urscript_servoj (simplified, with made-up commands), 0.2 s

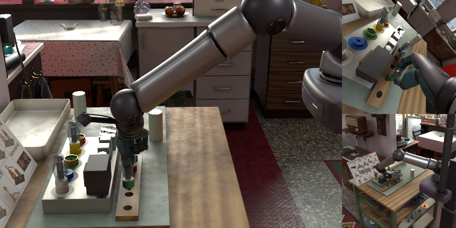R joints -39 72 -36 67 -1 60 110, 623 89 117, 0 0 -100, 4 -100 0, 20, tips 14 29 124, 24 64 126, 6 64 125, -10 41 61, -21 40 55. Torso joints 805. Base. Camera 509 1150 703, 0 -92 -39, -100 0 -1
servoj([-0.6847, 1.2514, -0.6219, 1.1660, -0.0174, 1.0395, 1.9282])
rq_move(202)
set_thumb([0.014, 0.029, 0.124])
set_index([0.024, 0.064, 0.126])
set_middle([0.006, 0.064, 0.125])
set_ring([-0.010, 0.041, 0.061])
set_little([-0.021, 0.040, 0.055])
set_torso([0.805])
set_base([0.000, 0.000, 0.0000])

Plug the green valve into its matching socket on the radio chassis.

servoj([-0.6957, 1.1264, -0.6425, 1.2234, -0.0685, 1.0334, 1.8132])
rq_move(241)
set_thumb([0.017, 0.052, 0.117])
set_index([0.022, 0.052, 0.122])
set_middle([0.006, 0.054, 0.121])
set_ring([-0.010, 0.041, 0.058])
set_little([-0.021, 0.039, 0.054])
set_base([0.000, 0.000, 0.0001])
